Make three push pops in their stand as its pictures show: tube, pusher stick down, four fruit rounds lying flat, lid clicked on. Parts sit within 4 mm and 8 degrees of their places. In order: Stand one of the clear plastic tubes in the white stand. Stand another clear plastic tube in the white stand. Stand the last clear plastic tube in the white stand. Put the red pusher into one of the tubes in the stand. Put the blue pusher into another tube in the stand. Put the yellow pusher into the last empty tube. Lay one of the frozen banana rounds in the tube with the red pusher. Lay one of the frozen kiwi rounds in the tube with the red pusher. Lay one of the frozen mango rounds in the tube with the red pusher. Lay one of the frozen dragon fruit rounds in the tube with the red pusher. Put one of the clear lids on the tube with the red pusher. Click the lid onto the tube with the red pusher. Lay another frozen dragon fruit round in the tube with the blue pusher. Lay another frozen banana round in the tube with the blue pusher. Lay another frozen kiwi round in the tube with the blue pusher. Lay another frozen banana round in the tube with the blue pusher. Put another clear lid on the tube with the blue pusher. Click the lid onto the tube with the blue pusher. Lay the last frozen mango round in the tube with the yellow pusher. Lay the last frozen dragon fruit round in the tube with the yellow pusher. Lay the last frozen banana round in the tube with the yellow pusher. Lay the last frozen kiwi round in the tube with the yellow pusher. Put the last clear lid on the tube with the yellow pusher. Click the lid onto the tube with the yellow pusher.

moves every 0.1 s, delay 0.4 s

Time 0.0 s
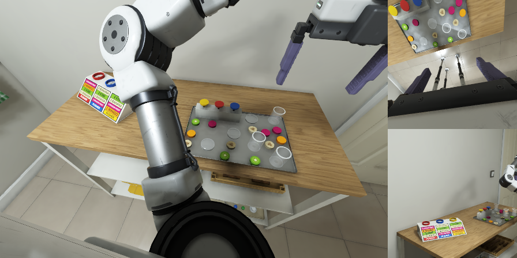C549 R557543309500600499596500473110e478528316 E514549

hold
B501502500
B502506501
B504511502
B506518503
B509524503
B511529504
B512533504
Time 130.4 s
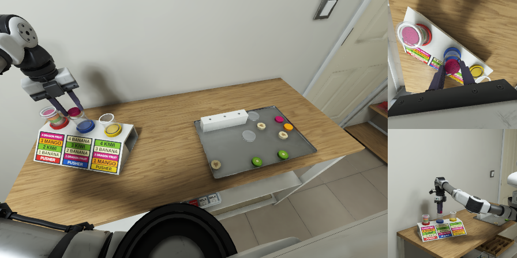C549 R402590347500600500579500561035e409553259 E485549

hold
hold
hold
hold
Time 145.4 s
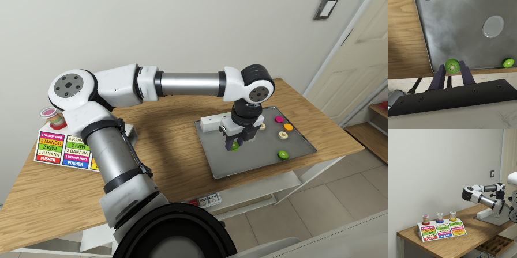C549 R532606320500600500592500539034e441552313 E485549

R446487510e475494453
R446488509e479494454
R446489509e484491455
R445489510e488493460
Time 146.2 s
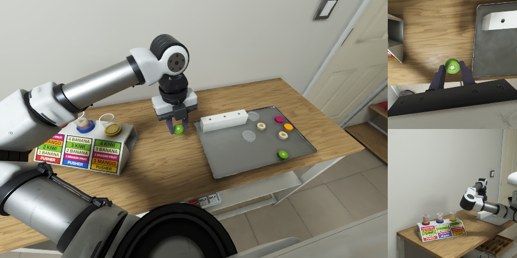C549 R487595329501600500592499538034e414554278 E485549

R445491510e498497481
R445492510e501489481
R445492509e501492487
R445493509e499501493
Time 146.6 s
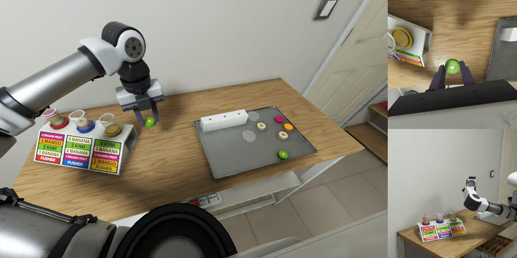C549 R465590334501600500592499538034e411551263 E485549

R445495510e499503499
R445496510
R446497510
R448501510
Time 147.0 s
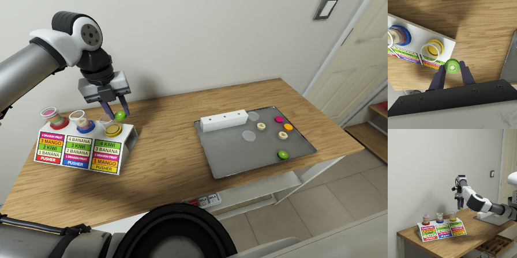C549 R441587339500600500592500538034e410550256 E485549

R452505509
R465509507
R478511505
R491508503
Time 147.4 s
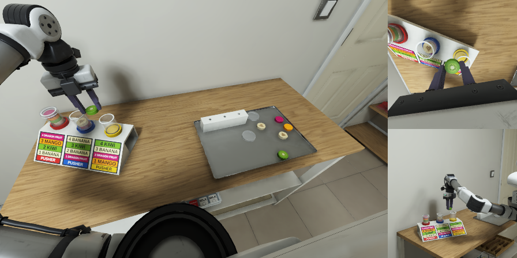C549 R418585344501600500592499538034e410551256 E485549

hold
hold
hold
hold
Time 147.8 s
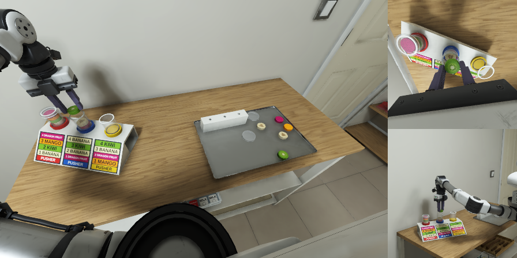C549 R403588347500600500592500538034e409554259 E485549

hold
R500505500
R499509500
R499510500
R500508500500500500512
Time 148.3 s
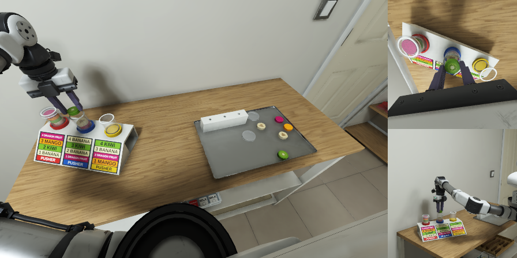C549 R402589347500600500592500538034e409554259 E485549

R500505500
hold
hold
hold
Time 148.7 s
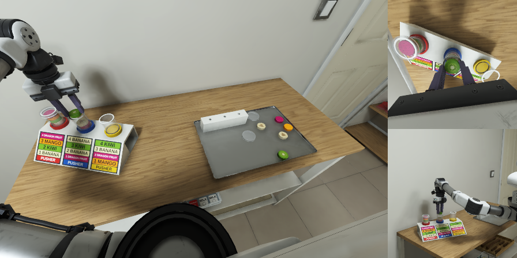C549 R402592347500600500592500538034e409556259 E485549

hold
hold
hold
R502490500
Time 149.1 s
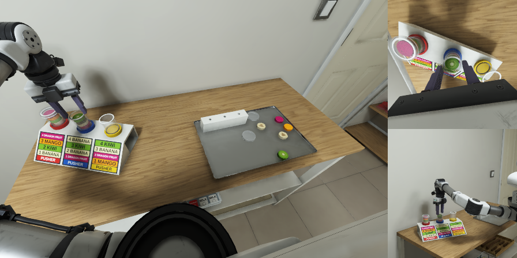C549 R402593347500600500592500538046e408556259 E485549

R507481501
R524481502
R541488504
R552494505
R555499506
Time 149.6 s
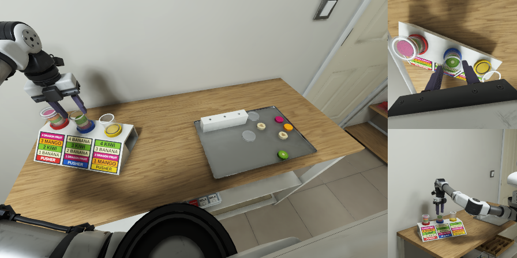C549 R403592347500600500592500538046e409556259 E485549

R556503505
R556504505
R556505506
R556506506e507493519
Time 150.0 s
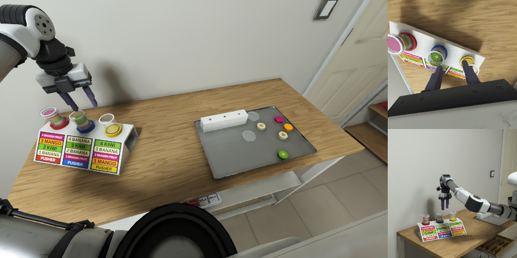C549 R414586348500600500592500538046e410552260 E485549

R556507505e508492521
R556507505e509493523
R556508505
R556509506
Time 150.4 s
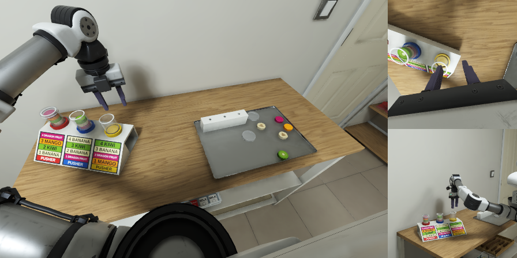C549 R438587349499600500592500539046e412550266 E485549

R555509505
R555509505
R555510505
R556510506
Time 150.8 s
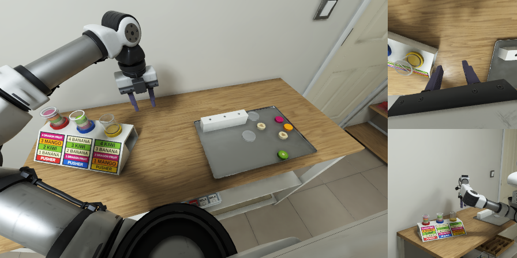C549 R464590351499600500592500539046e416547275 E485549

R555511506e523504538
R555511505e524512540
R555512505
R555512505
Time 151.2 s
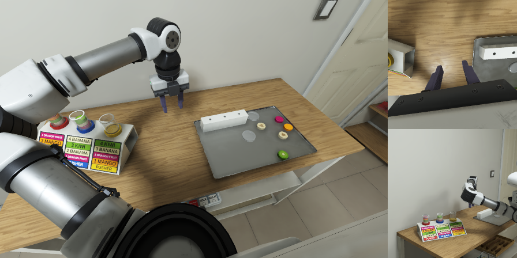C549 R487594352499600500592501539046e423545289 E485549

R555512505
R555512505
R555513506
R554514506
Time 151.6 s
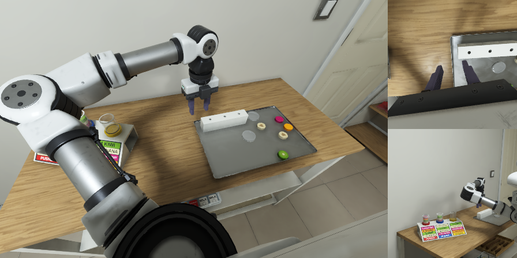C549 R511599354499600500592501539046e434548305 E485549

R554515505
R554515505501500499500
R553516505
R552518505
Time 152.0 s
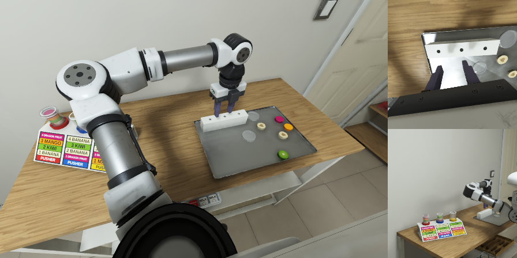C549 R531603355499600500592501539046e451548319 E485549

R550520505
R545521504
R532520503
R519517502500500499500
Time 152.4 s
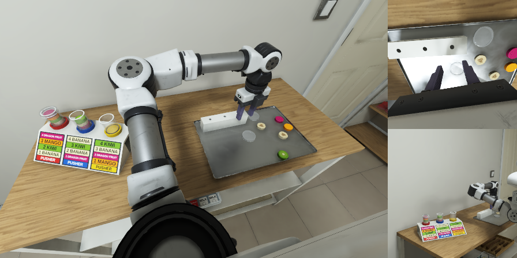C549 R556611357499600500592501539046e470551328 E485549

R508510501
R502504500
hold
hold
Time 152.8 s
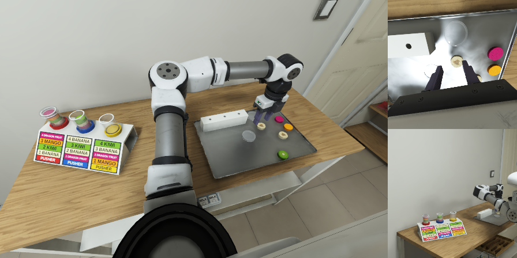C549 R574619358499600500592501538046e487556333 E485549

R500504500500500500497
R500509500
R499512499
R499510500
R500505500500500500497
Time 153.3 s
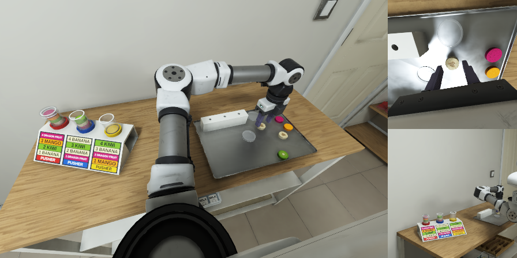C549 R577622358500600500592500539046e489558334 E485549

R500502500
R500500500500500500497
hold
R500500500500500500497
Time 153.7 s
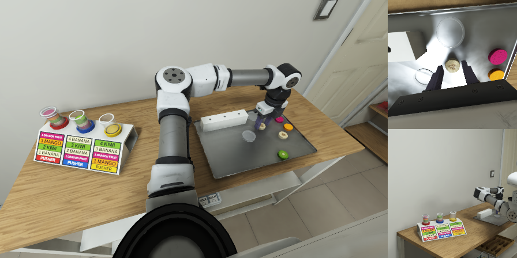C549 R576626358500600500592500539043e488560334 E485549

hold
R500500500500500500497
hold
R500500500500500500497
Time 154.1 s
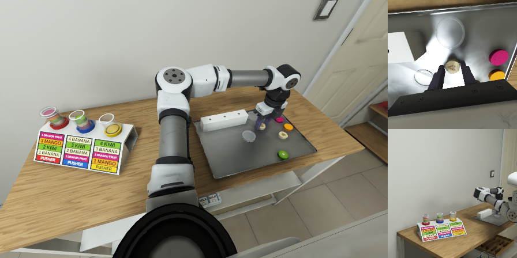C549 R576627358500600500592500539037e488560334 E485549

R499499500
R497490500
R491480499
R479472498
R466469497
R456470496
R452473495
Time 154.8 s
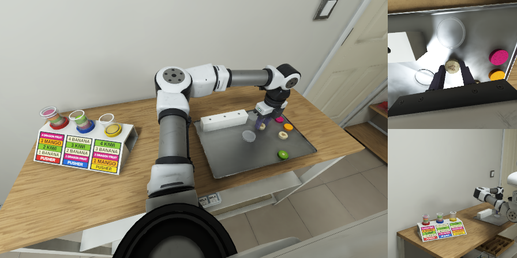C549 R576625358500600500592500539034e488559334 E485549

R449477495
R447479495
R446481495
R446483495
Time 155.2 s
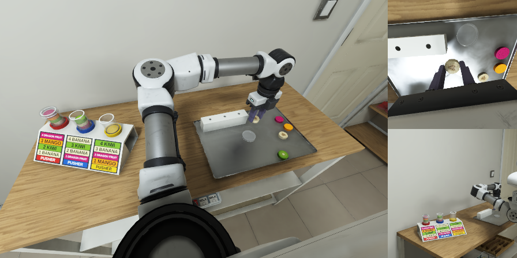C549 R563613357500600500592500539034e476552330 E485549

R446485495
R446486495
R445486495
R445487495e466497467
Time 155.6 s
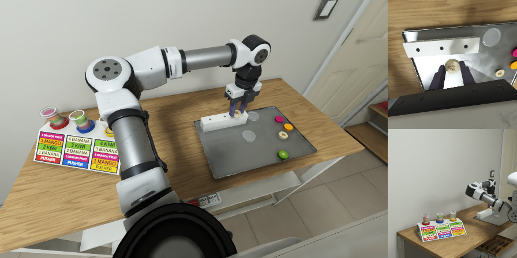C549 R541604356501600500592499539034e456548322 E485549

R445488495
R445488495500500501500
R445489495
R445490495
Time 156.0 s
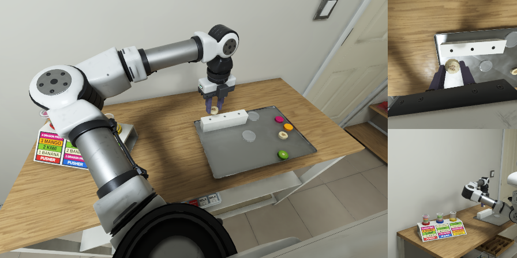C549 R519597354501600500592499539034e439547310 E485549

R444491495
R444491495
R444491495
R444492495
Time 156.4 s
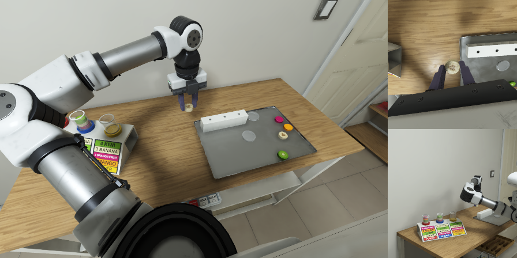C549 R495593353500600501592499538034e426548295 E485549

R444493495e489501470
R444494495e494488468
R444494495e496488471
R444494494
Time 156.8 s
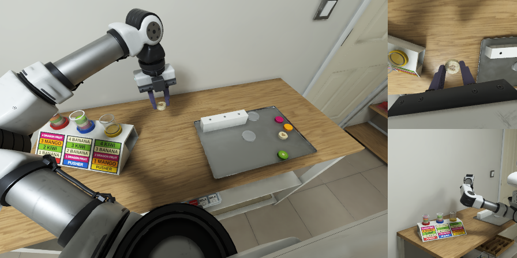C549 R472589351500600501592499539034e417551281 E485549

R444496495
R444497495
R444498495
R444500494
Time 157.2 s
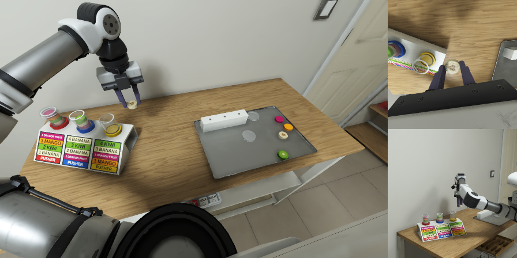C549 R448586350500600500592499539034e413549269 E485549

R446503495
R451506495
R464510497
R478512498
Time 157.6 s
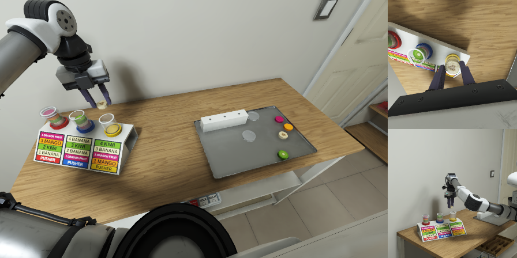C549 R425584348501600500592499538034e411551262 E485549

R490508500
hold
R500500500500500501500
R501500500
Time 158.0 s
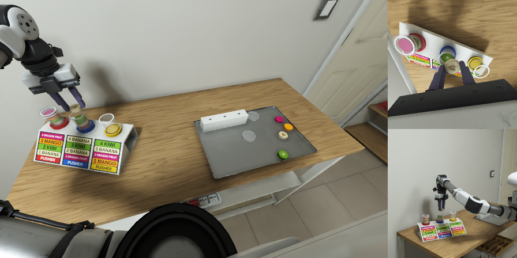C549 R405587347501600501592499539034e409554260 E485549

R500501500
R500504500
R500508500
R500510500
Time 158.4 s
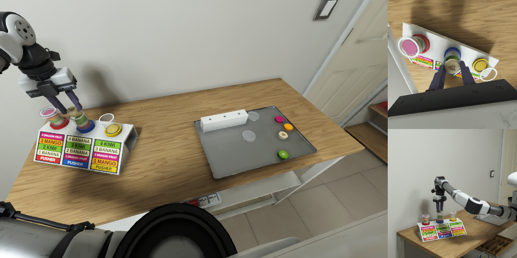C549 R402589347500600500592499539034e409555259 E485549

R501509500499500500512
R501506500
hold
hold
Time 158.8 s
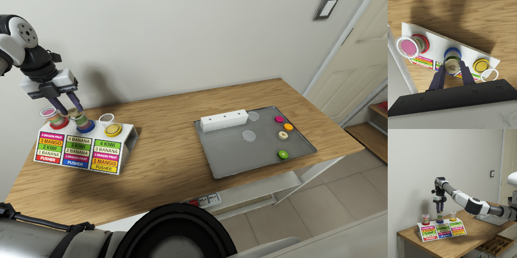C549 R402590347500600500592500539034e409556259 E485549

hold
hold
hold
hold
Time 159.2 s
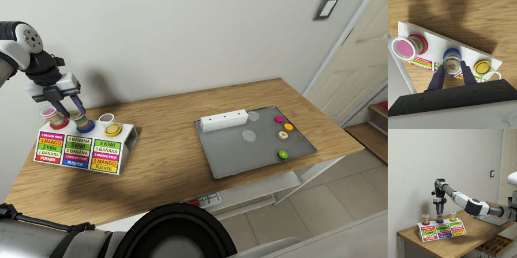C549 R402593347500600500592500539038e408557259 E485549

R502489500
R507480500500500500518
R525480501
R544488501
R555495501
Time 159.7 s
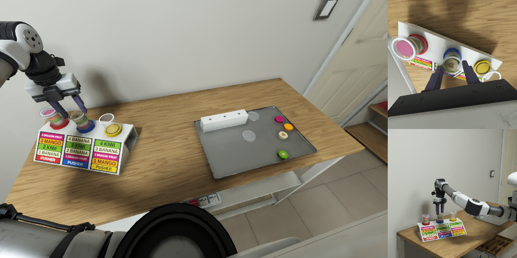C549 R402593347500600500592500539046e408557259 E485549

R558500501e502494502
R559503501e503493506
R559506501500500499500
R558508501
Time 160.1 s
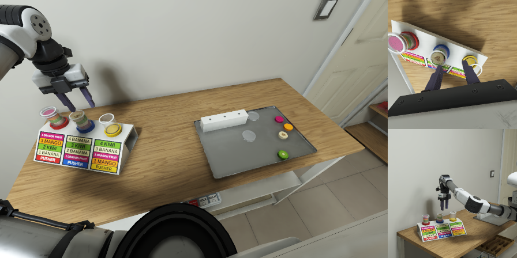C549 R415586347499600500592501539048e410553260 E485549

R558508502
R558508502
R559509502
R558511501
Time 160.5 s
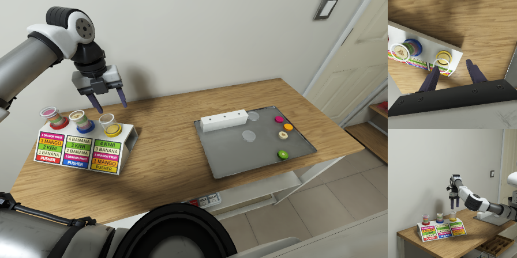C549 R439587346499600500592501539064e411551262 E485549

R558511501e512492527
R557511501
R557511501
R558512501
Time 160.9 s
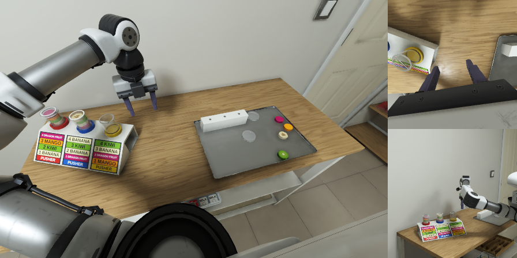C549 R464591346499600500592501539064e414549271 E485549

R558513501e520504540
R557513501e521512543
R557514501501500499500e526509542
R557515502
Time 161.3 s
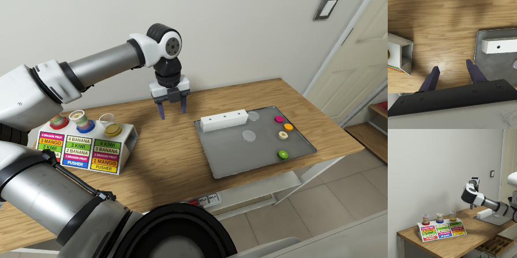C549 R488596346499600499592501539064e420546284 E485549

R557515501
R556515501
R556516501
R556518501
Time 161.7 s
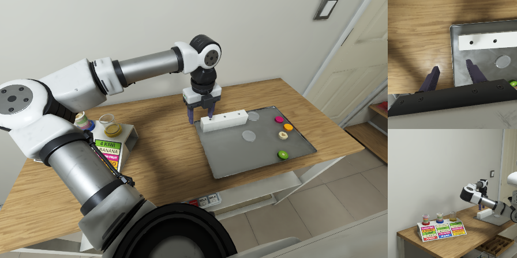C549 R512602345500600500592500539064e430548301 E485549

R555520502
R552522502
R547523501
R533522500
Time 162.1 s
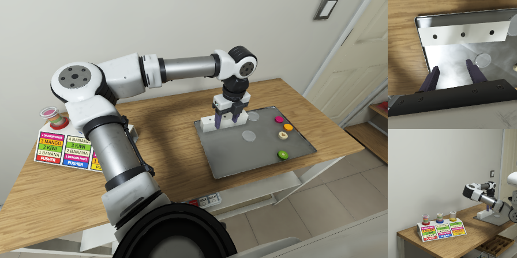C549 R536609345500600500592500539064e447548316 E485549

R520519500
R508511501
hold
hold
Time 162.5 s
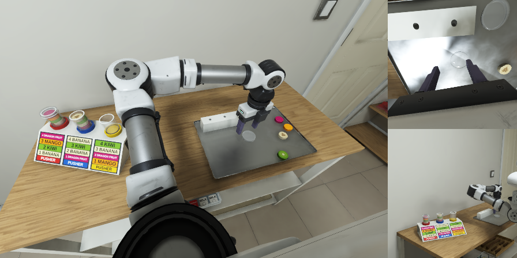C549 R556618345499600500592501539064e465551327 E485549

hold
R500505500500500500495
R500511500
R500513500
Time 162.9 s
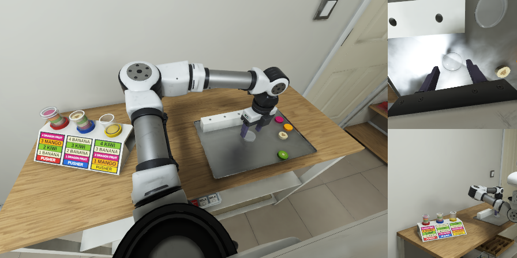C549 R560622345500600500592500539064e470554329 E485549

R500511500500500500495
R500507500
R500503500500500500495
hold
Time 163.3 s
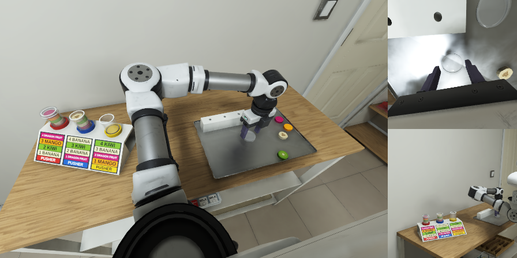C549 R560625345500600500592500539059e470555330 E485549

hold
hold
R500500500500500500495
hold
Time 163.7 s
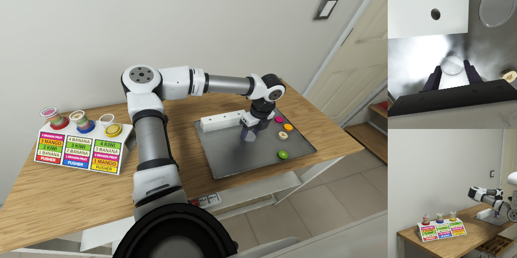C549 R560627345500600500592500539053e470556330 E485549

hold
R493492500
R485483500
R471476500
R459475499
R450476499
R447478498
R445480499
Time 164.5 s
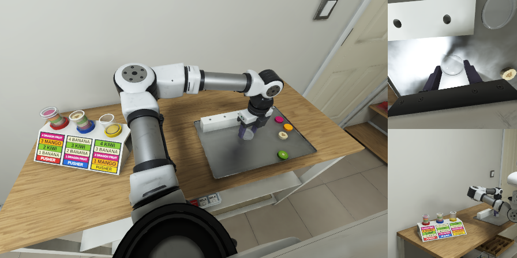C549 R556623345500600500592500539053e468555329 E485549

R445482499
R445483499
R445483498
R444484499
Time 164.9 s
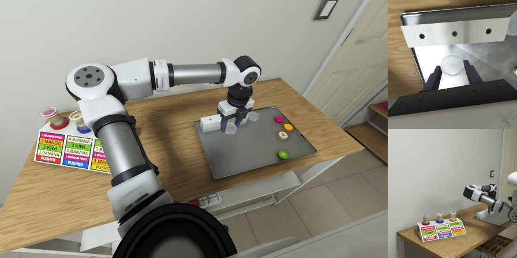C549 R538614345500600500592500539053e450550319 E485549

R444485499
R444485499
R444485499
R444486499e480501463
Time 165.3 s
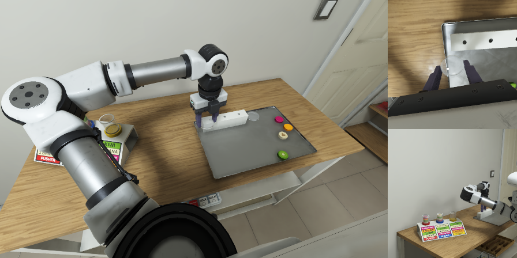C549 R512605346500600500592499539053e433549305 E485549

R444487499
R443487499
R444488499
R444488499
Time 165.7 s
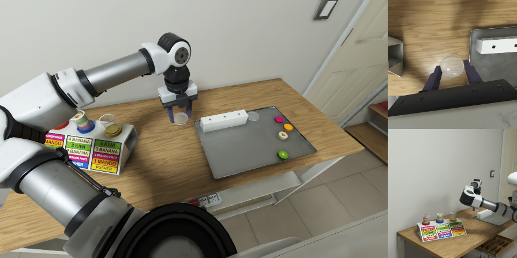C549 R488599346501600500592499539053e420551289 E485549

R443489499
R443489499e495499477
R443490499e499487476
R443491499e501485480
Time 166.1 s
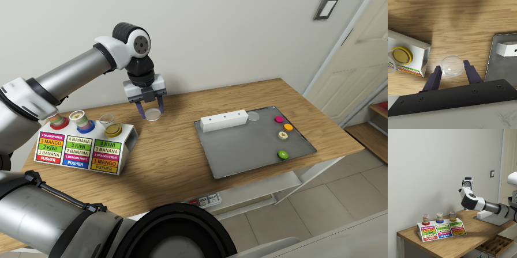C549 R465594346501600500592499539053e413553274 E485549

R443491499500500501500
R443493499
R443495499
R445498499
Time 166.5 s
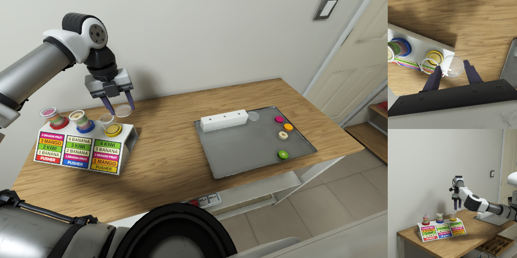C549 R441589347501600500592499539053e411552264 E485549

R449502499
R462508499
R477511500
R490508500
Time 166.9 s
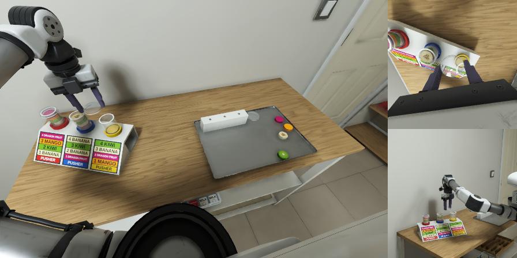C549 R417586347501600500592499539053e410551259 E485549

R497503500
hold
hold
hold
